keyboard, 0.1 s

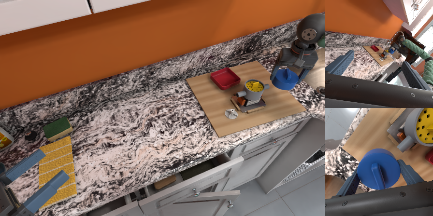R 450 562 585, 0 100 0, -96 0 28, 84. L -251 370 162, 60 7 79, 76 -34 -55, 110. Camera 1584, -5 77 63, 100 6 0

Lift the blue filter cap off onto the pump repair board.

R> d2 f12 w1 e4 x10
